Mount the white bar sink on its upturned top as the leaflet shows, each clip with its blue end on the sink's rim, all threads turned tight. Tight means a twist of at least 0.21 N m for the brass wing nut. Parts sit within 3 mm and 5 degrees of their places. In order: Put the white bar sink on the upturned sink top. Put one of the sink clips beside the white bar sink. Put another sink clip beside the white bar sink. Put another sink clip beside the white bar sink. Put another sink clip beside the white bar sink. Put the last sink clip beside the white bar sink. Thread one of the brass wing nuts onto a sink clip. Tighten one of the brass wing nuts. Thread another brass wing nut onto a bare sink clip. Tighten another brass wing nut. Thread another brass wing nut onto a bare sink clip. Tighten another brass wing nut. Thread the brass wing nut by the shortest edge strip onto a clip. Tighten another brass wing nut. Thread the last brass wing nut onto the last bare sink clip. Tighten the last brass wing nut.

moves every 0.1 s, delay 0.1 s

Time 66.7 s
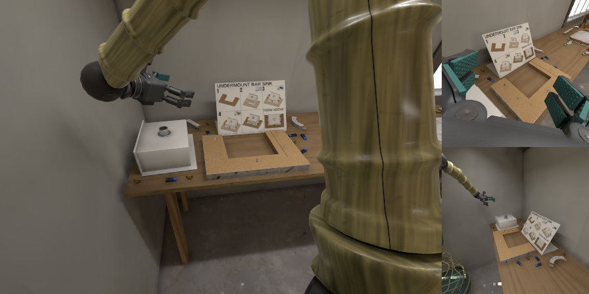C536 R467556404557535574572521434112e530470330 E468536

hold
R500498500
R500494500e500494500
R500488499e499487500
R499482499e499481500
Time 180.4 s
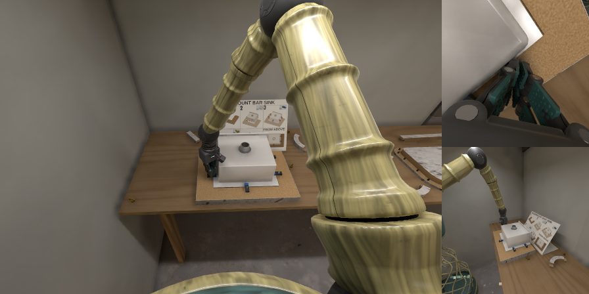C541 R488674404499600500412499453003e532511363 E481541

R500500498499559500500
R500500498500559500500
R500500498499559499500e467498487
R500500499499557499500
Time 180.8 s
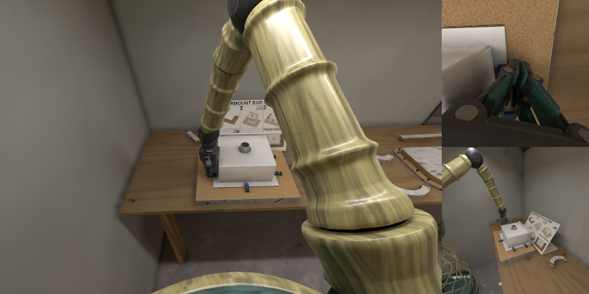C541 R488674404499600501408499540003e516508357 E481541

R500500499500552500500e475500490
R500500499500548500500
R500500499500549500500
R500500499500553500500
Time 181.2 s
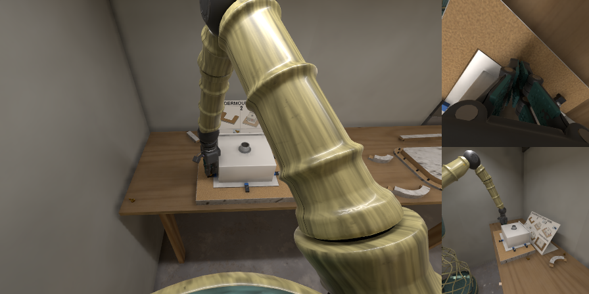C541 R488674404500600501466500594003e504508352 E481541

R500500499500557500500e470504487
R500500499500559500500
R500500499500545500500
R500500500500521499500
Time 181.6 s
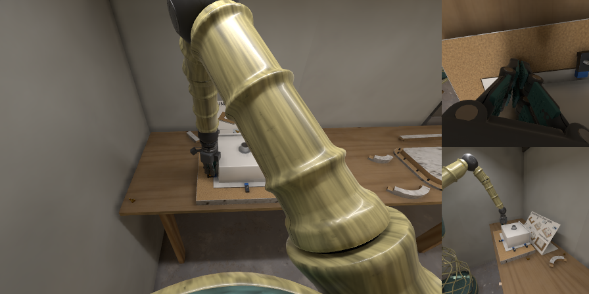C541 R488674404500600500549500587003e492510347 E481541

R500500500
R500500500500500500500
hold
hold
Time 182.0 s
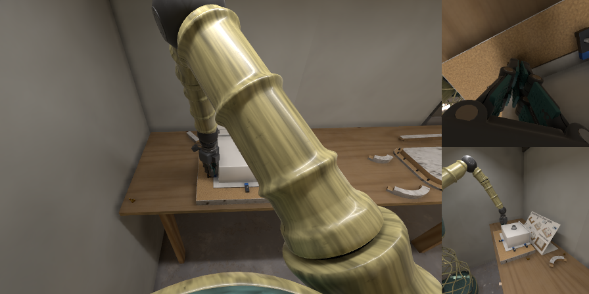C541 R488674404500600500564500577003e488511345 E481541

R500500500500500500511
hold
hold
hold
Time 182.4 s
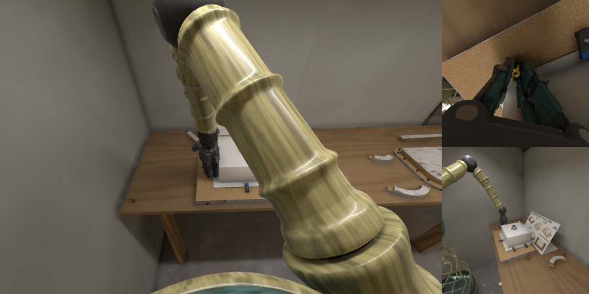C541 R488674404500600500564500577017e488511345 E481541

R499496499
R499490499
R500489500500486500500
R500493500500463500500
